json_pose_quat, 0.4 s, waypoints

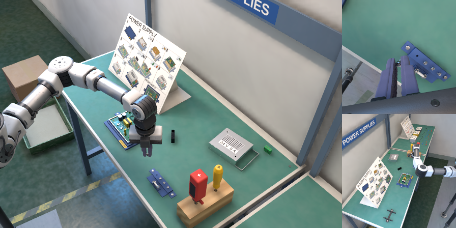R 702 -120 97, 0 -1 -100, 85 -52 1, 8. Base. Camera 373 -879 1094, 35 62 -70, 87 -49 0
{"arm": {"position": [0.702, -0.120, 0.097], "rotation": [0.003, 0.872, 0.490, 0.001], "gripper": 0.008}, "base": [0.000, 0.000, 0.000]}

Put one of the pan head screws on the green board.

{"arm": {"position": [0.675, 0.027, 0.119], "rotation": [0.001, 0.965, 0.261, -0.002], "gripper": 0.000}}
